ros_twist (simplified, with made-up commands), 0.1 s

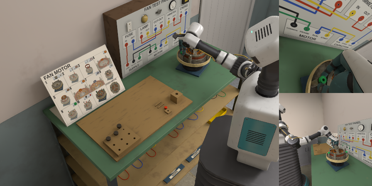R 479 -607 142, 2 3 -100, 64 -77 -1, 6, tips 15 32 124, 17 60 126, 7 45 63, -11 43 56, -22 41 51. Base. Camera 48 756 1098, 35 -65 -67, -90 -44 -4

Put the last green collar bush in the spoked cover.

twist: {linear: {x: 0.000, y: 0.000, z: 0.000}, angular: {x: 0.00, y: 0.00, z: 0.00}}
gripper: {position: 0.011}
thumb: {thumb_x: 0.000, thumb_y: 0.000, thumb_z: 0.000}
index: {index_x: 0.001, index_y: 0.013, index_z: 0.000}
middle: {middle_x: 0.000, middle_y: 0.000, middle_z: 0.000}
ring: {ring_x: 0.000, ring_y: 0.000, ring_z: 0.000}
little: {little_x: 0.000, little_y: 0.000, little_z: 0.000}
cmd_vel: {linear: {x: 0.000, y: 0.000}, angular: {z: 0.00}}
